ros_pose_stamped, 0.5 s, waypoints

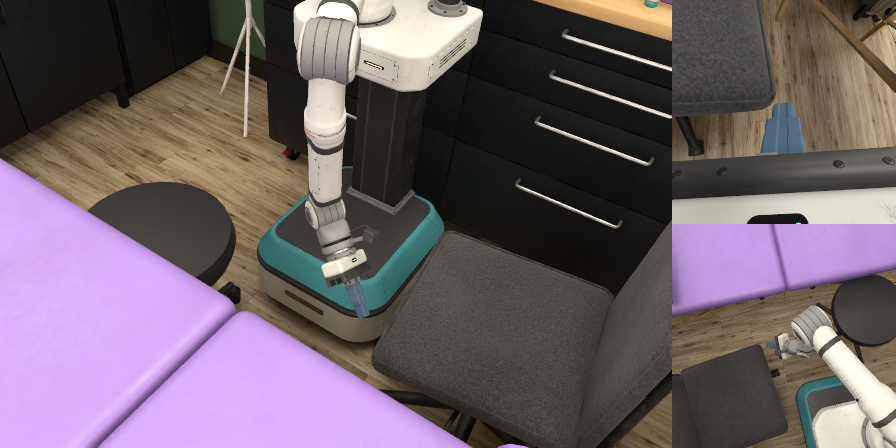R 476 311 544, 33 68 -66, 90 0 44, 0. Camera 1186 685 1562, -61 -39 -69, -57 82 4
pose: {position: {x: 0.4760, y: 0.3110, z: 0.5445}, orientation: {x: -0.584, y: -0.700, z: -0.399, w: 0.100}}
gripper: {position: 0.0000}

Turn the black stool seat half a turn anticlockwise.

pose: {position: {x: 0.5139, y: 0.1187, z: 0.5701}, orientation: {x: -0.727, y: -0.550, z: -0.410, w: 0.007}}
gripper: {position: 0.0001}
